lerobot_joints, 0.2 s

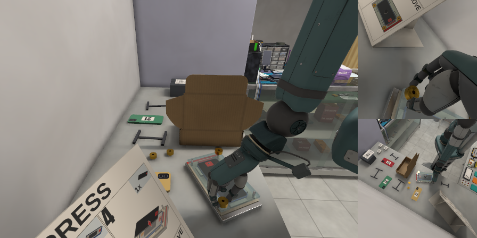R joints -60 34 137 -28 0, 260 381 53, 0 0 -100, 50 87 0, 8, tips 9 30 124, 21 63 126, 6 44 70. Torso joints 722. Base. Camera 78 664 452, 68 -55 -49, -62 -78 1
{"j1.pos": -60.2, "j2.pos": 34.1, "j3.pos": 136.6, "j4.pos": -27.8, "j5.pos": 0.1, "grip.pos": 8, "thumb_x.pos": 9.1, "thumb_y.pos": 30.3, "thumb_z.pos": 124.3, "index_x.pos": 20.6, "index_y.pos": 62.9, "index_z.pos": 125.7, "middle_x.pos": 6.5, "middle_y.pos": 43.9, "middle_z.pos": 70.3, "t1.pos": 721.5, "forward.pos": 0.0, "left.pos": 0.0, "turn_left.pos": 0.0}

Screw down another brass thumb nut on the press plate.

{"j1.pos": -60.2, "j2.pos": 34.0, "j3.pos": 136.7, "j4.pos": -27.8, "j5.pos": 0.1, "grip.pos": 0, "thumb_x.pos": 18.6, "thumb_y.pos": 41.9, "thumb_z.pos": 120.8, "index_x.pos": 18.2, "index_y.pos": 51.2, "index_z.pos": 121.8, "middle_x.pos": 6.5, "middle_y.pos": 43.8, "middle_z.pos": 69.5, "t1.pos": 721.5, "forward.pos": 0.0, "left.pos": 0.0, "turn_left.pos": 0.0}
